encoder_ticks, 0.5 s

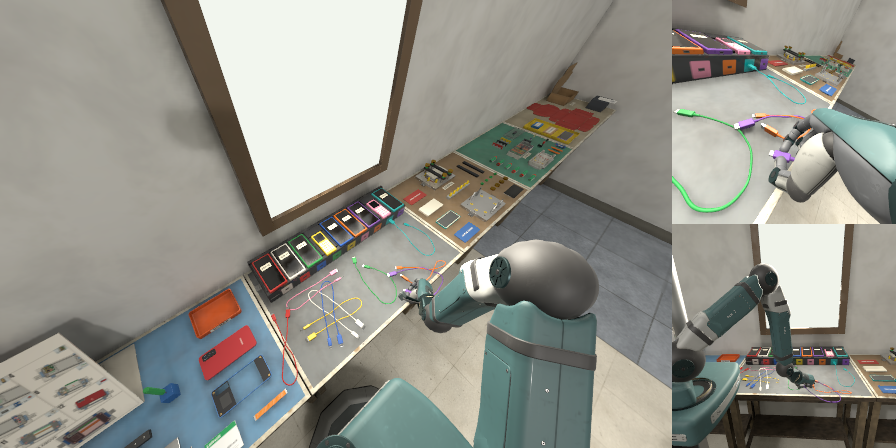R joints -40 47 129 -38 34, 406 336 28, -9 37 -93, 97 24 1, 2, tips 18 34 107, 20 56 109, 6 45 62. Torso joints 698. Base. Head 52 50. Camera -13 234 825, 40 51 -77, 79 -62 0
1588,2583,3511,1612,2435,2,18,34,107,20,56,109,6,45,62,698,0,0,2048,2640,2617

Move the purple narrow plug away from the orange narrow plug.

1573,2628,3503,1589,2415,0,19,45,101,21,46,103,6,45,62,698,0,0,2048,2640,2617
